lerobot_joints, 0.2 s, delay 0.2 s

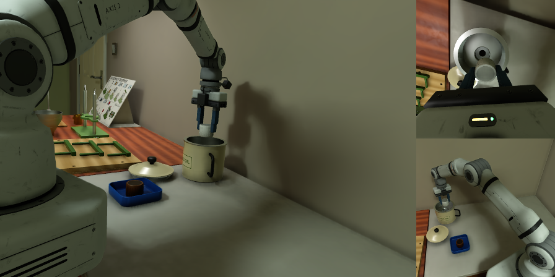R joints -14 58 58 0 64 14, 747 166 177, -1 -1 -100, 0 -100 1, 46. Torso joints 583. Base. Camera -94 -442 370, 80 57 -22, 59 -80 8
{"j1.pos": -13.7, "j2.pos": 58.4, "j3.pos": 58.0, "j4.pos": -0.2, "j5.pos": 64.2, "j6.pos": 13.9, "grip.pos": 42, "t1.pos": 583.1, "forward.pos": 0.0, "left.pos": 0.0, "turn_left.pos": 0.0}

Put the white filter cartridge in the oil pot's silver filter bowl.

{"j1.pos": -14.2, "j2.pos": 61.7, "j3.pos": 53.2, "j4.pos": -0.1, "j5.pos": 65.3, "j6.pos": 14.4, "grip.pos": 33, "t1.pos": 583.1, "forward.pos": 0.0, "left.pos": 0.0, "turn_left.pos": 0.0}
